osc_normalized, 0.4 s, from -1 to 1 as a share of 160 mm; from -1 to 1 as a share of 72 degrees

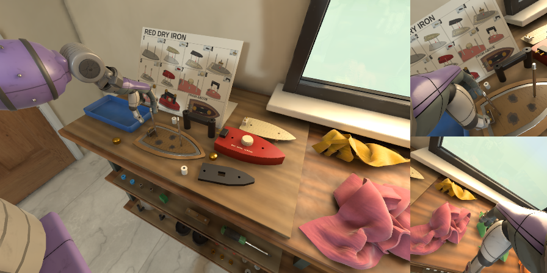R 462 -202 217, 0 0 -100, 100 0 0, 96, tips 15 -12 123, 21 106 124, 4 106 125, -13 107 122. L 414 505 110, 2 -12 -99, -97 -24 0, 42, tips 15 -18 124, 23 -76 125, 6 -75 125, -10 -40 66. Base. Head 41 43. Camera 175 54 456, 55 48 -68, 65 -76 0

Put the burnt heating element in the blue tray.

[0.000, 0.000, 0.000, 0.000, 0.000, 0.000, -1.00, 0.000, 0.000, 0.000, 0.000, 0.000, 0.000, 0.000, 0.000, 0.000, 0.000, 0.000, 0.000, -0.001, 0.010, -0.172, -0.001, 0.001, -0.005, 0.12, 0.000, 0.000, 0.000, 0.000, 0.000, 0.000, 0.000, 0.000, 0.000, 0.000, 0.000, 0.000, 0.000, 0.000, 0.000, 0.000, 0.000]
